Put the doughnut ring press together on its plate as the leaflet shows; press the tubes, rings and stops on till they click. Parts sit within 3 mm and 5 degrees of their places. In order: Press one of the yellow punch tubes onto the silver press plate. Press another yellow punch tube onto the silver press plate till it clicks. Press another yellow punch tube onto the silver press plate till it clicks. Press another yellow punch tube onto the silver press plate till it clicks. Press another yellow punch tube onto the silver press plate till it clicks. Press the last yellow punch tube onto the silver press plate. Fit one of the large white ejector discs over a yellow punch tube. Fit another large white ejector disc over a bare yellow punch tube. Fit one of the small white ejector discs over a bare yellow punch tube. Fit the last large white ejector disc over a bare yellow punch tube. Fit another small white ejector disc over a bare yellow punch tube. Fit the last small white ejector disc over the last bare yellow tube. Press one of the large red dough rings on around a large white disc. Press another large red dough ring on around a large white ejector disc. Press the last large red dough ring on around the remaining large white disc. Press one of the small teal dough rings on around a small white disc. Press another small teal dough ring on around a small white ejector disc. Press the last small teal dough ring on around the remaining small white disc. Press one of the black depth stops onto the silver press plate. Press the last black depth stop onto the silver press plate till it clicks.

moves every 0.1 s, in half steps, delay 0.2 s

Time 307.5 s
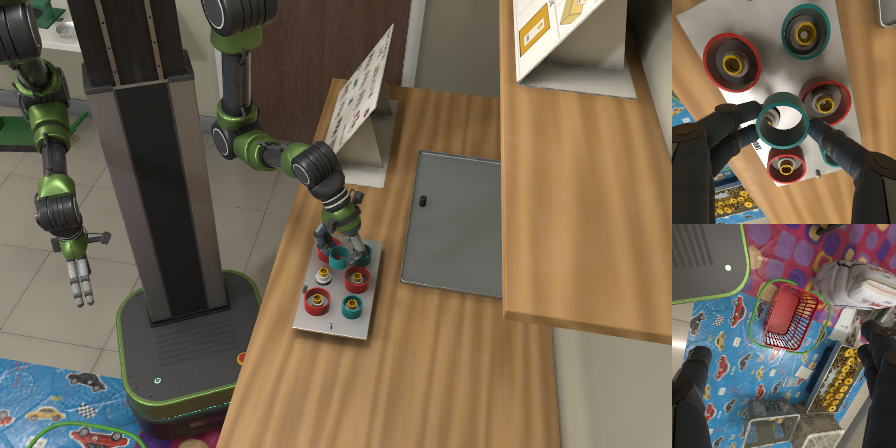C546 R361806493511594467529466411126t500425646i512574647m488574647e335725572 L510769489501600500580500440039t500528645i512472647m488472646e449745561

hold
hold
hold
L498502496
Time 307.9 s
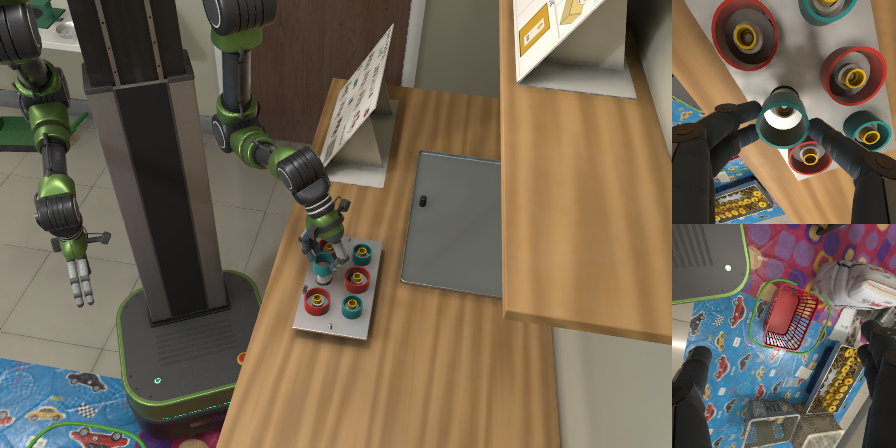C546 R361806493511594467529466411126t500425646i512574647m488574647e335725572 L504771487500600500576500435039t500528645i512472647m488472646e449744566

L498504496t500490498i500508498m500509498
L498512496t500484495i500513496m500514496
L500522496t500482495i500514496m500515496
L501530497t500483495
L501532497
L499528498t500484496
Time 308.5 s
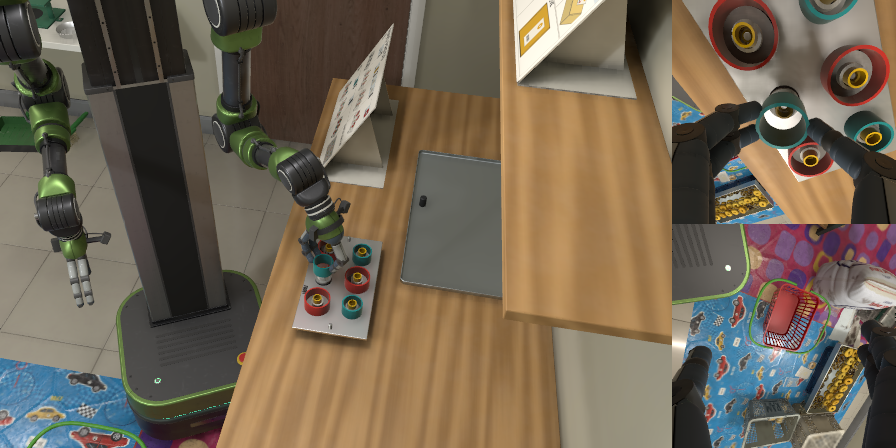C546 R361806493511594467529466411126t500425646i512574647m488574647e335725572 L504773486500600500576500435038t500528645i512473646m488473646e448744566

L498522496
L498520496
L498520496t500480494i500516496m500517496
L499520498t500468486i500526491m500527491
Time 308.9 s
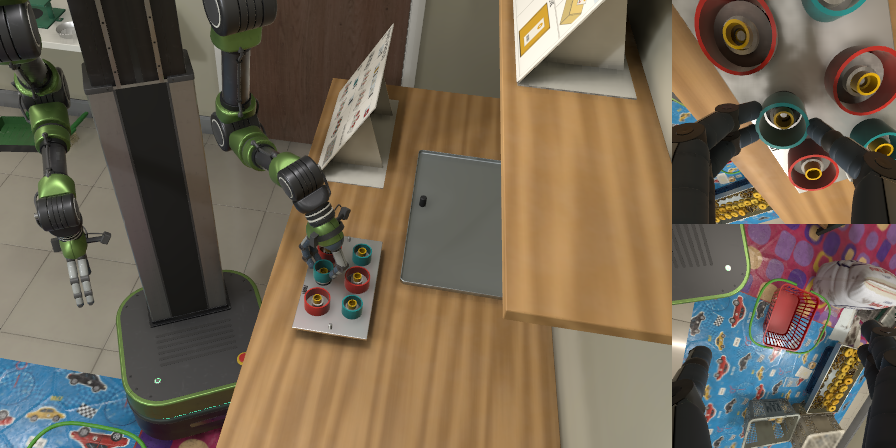C546 R361806493511594467529466411126t500425646i512574647m488574647e335725572 L504778486500600500576500435038t500528645i512473646m488473646e448744568

L499518498t500461480i500532487m500533487
L499520498i500532487m500533486
L497526499i500533486m500534486
L497536499
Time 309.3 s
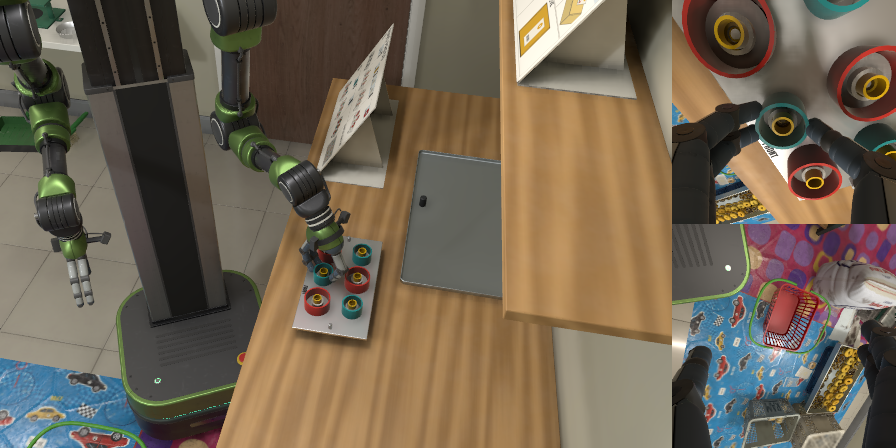C546 R361806493511594467529466411126t500425646i512574647m488574647e335725572 L504780486500600500576500435036t500526644i512473646m488473646e447744568

L497546499t500462479i500532487
L497546499
Lt500470487i500525492m500526491
L497528497t500489498i500509498m500510498
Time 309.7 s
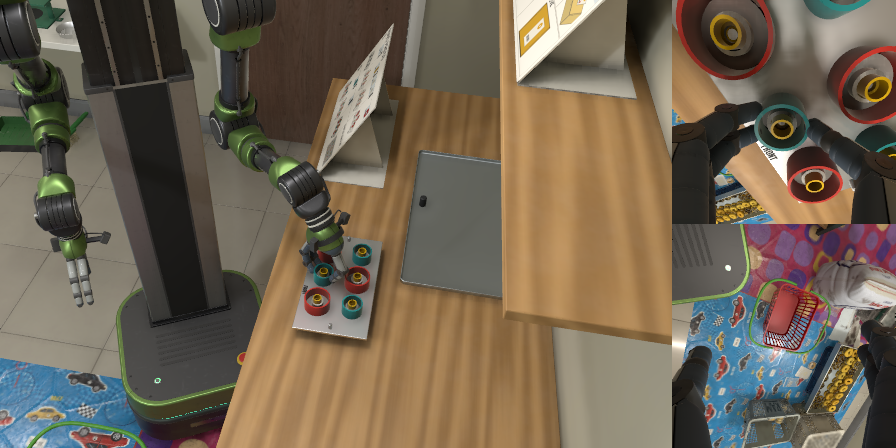C546 R361806493511594467529466411126t500425646i512574647m488574647e335725572 L504781486501600499576499435036t500526643i512473645m488473646e447744568

L495518498t500501501i500500501m500501500
L497508497t500502501i500499501m500499501
L497500499t500503500i500498500m500498500
L497490499t500503500i500497500m500496500
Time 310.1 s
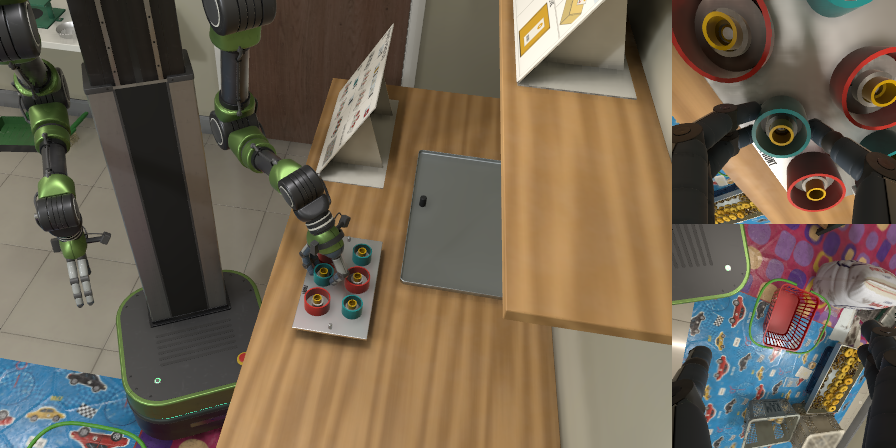C546 R361807493511594467529466411126t500425646i512574647m488574647e335725572 L504783486500600500576500435038t500527643i512472645m488472646e447744568

L497486499t500506501i500495500m500494500
Lm500495500
L499496498
hold
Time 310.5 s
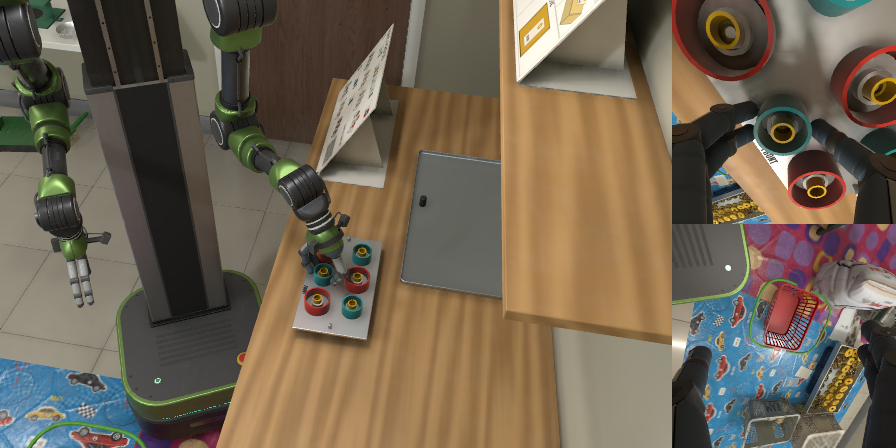C546 R361806493511594467529466411126t500425646i512574647m488574647e335725572 L504782486500600500576500435046t500532644i512469646m488468646e447744569

Lt500501501
hold
L498500496
L498484496
L501468497500498500500t500496500i500504501m500504501
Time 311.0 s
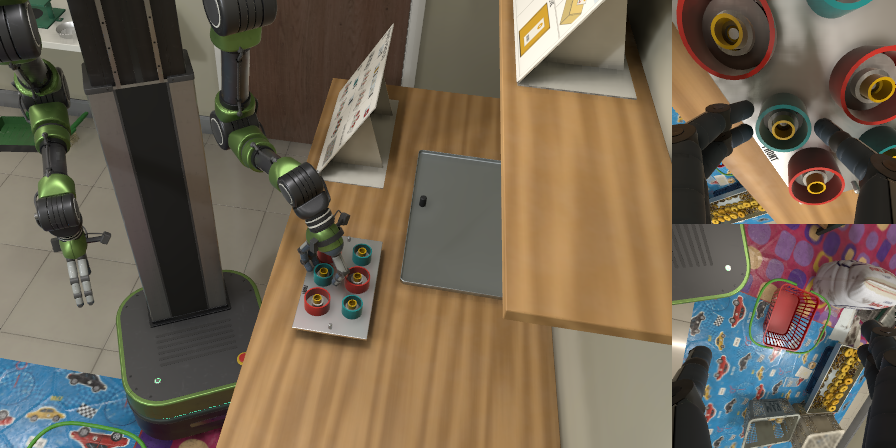C546 R361806493511594467529466411126t500425646i512574647m488574647e335725572 L504782486500600500576500435053t500536646i512466646m488465646e447744568

L511458506500496500500t500488500i500511501m500511501
L527460516500490500500t500488500i500512500m500512500
L556468536500480500500t500488500i500511500m500512500
L583478553502470499500t500489497i500509498m500509498
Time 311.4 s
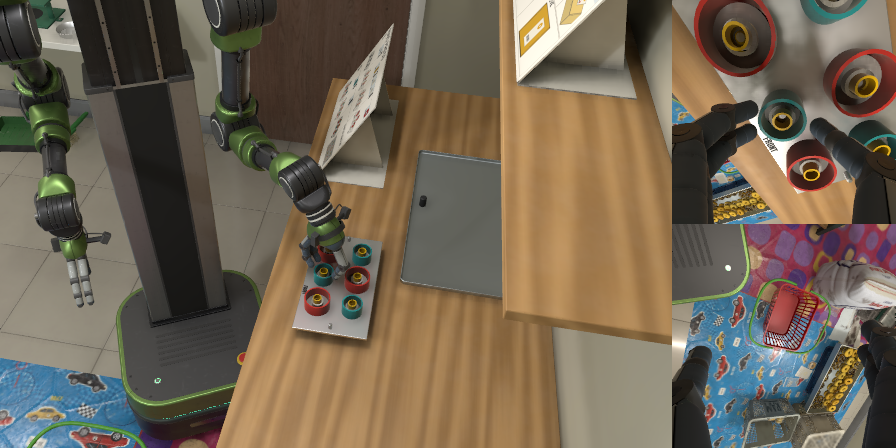C546 R361806493511594467529466411126t500425646i512574647m488574647e335725572 L505776487500600500577500436041t500529646i512472647m488471647e447744567

L602488566502464499500t500497500i500503500m500503500
L611494571502462499500t500490497i500508498m500508498
L614498574502462499500t500480491i500516494m500516494
L615500576502460499500t500502501i500499501m500500501
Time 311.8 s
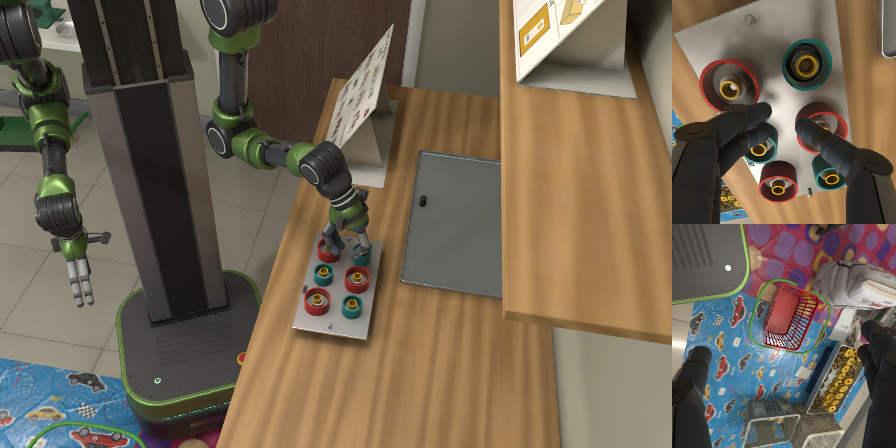C546 R361806493511594467529466411126t500425646i512574647m488574647e335725572 L519772496500600499587500450021t500519645i512481646m488480646e447745562

L615502576502462499500i500494502
L615502576501462497500
L615504576501462497500t500506502m500496501
L615504576502462499500
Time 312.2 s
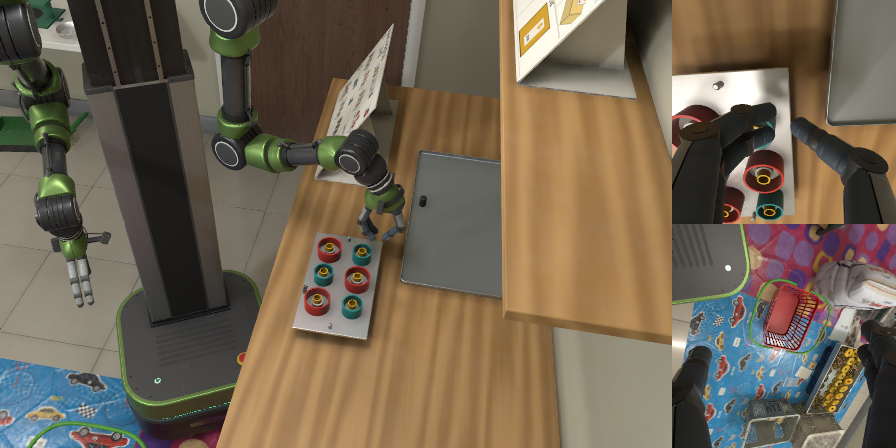C546 R361806493511594467529466411126t500425646i512574647m488574647e335725572 L536772508499600499595501468012t500514644i512485646m488485646e451746554

L614506574502462499500
L616508573502464499500
L614510574501464497500
L614512574501466497500
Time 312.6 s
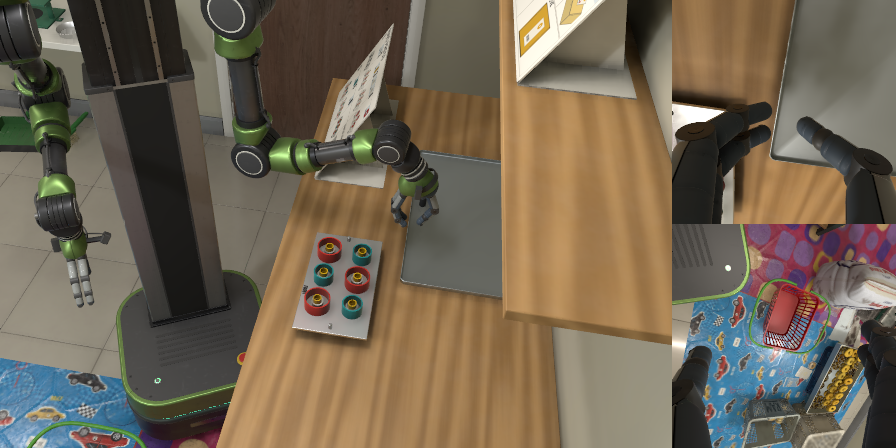C546 R361806493511594467529466411126t500425646i512574647m488574647e335725572 L558773523499600499600501493022t500520646i512481646m488481647e463746548

L612512575502466499500
L614512574502466499500
L614512574502466499500
L614512574502466499500
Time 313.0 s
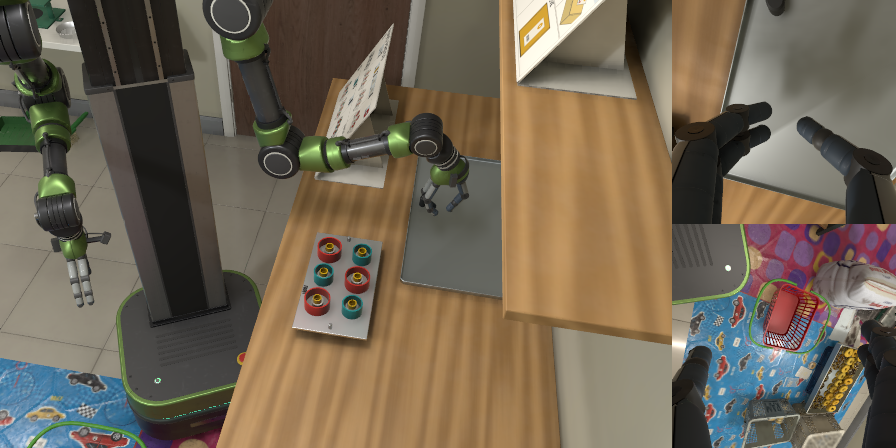C546 R361806493511594467529466411126t500425646i512574647m488574647e335725572 L576774534499600499599501511022t500520646i512481646m488481647e478745546

L614512574501468497500
L614512574501468497500
L614514574501468497500
L611516573502468499500
